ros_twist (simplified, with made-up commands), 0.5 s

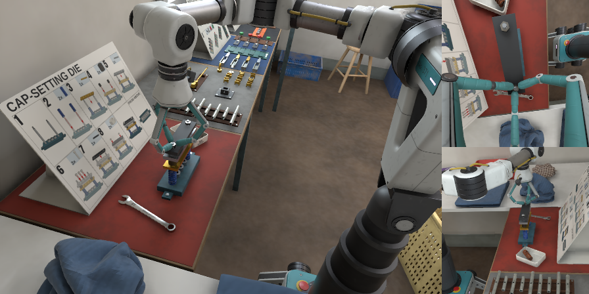R 536 15 121, 0 0 -100, -78 62 0, 12, tips 0 -11 165, 11 6 167, -12 6 167. Base. Camera 313 575 597, 15 -79 -60, -96 -25 9

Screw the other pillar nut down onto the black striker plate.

twist: {linear: {x: 0.000, y: 0.001, z: 0.000}, angular: {x: 0.00, y: -0.01, z: 2.17}}
gripper: {position: 0.018}
thumb: {thumb_x: 0.000, thumb_y: -0.009, thumb_z: 0.004}
index: {index_x: 0.001, index_y: 0.002, index_z: 0.002}
middle: {middle_x: -0.003, middle_y: 0.001, middle_z: 0.000}
cmd_vel: {linear: {x: 0.000, y: 0.000}, angular: {z: 0.000}}
